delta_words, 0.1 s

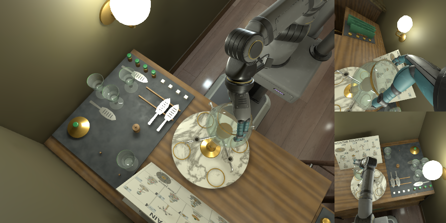R 185 628 210, 0 100 2, 9 2 -100, 81, tips 12 -19 99, 18 97 100, 3 98 101. Base. Camera 1044, 0 94 34, 100 0 0

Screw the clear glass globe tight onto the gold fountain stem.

R near 1 tipnear 1 ccw 34t500506503i500493504m500493504 B500500500
